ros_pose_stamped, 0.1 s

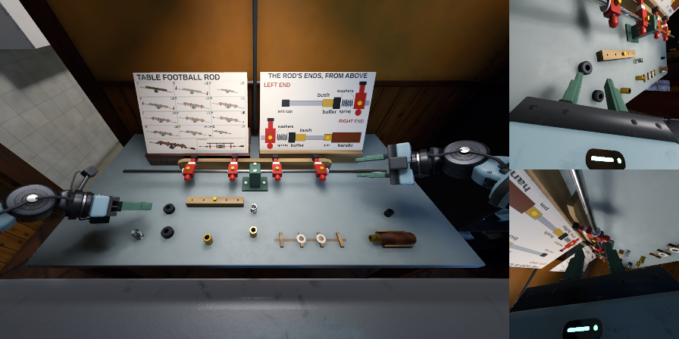R 492 -341 1041, 43 70 -57, -80 1 -60, 38. L 388 333 984, 38 -65 -66, -39 -76 52, 41. Base. Head 0 46. Camera 113 0 1429, 69 0 -72, 0 -100 0
right_pose: {position: {x: 0.4924, y: -0.3409, z: 1.0409}, orientation: {x: -0.702, y: 0.540, z: 0.047, w: 0.463}}
right_gripper: {position: 0.0378}
left_pose: {position: {x: 0.3880, y: 0.3332, z: 0.9835}, orientation: {x: 0.902, y: -0.126, z: 0.257, w: 0.323}}
left_gripper: {position: 0.0407}
base: {forward: 0.0000, left: 0.0000, turn_left: 0.000}
head: {pan: -0.001, tilt: 0.807}

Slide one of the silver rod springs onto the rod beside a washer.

left_pose: {position: {x: 0.3602, y: 0.3451, z: 0.9758}, orientation: {x: 0.871, y: -0.288, z: 0.298, w: 0.266}}
base: {forward: 0.0001, left: 0.0000, turn_left: 0.000}
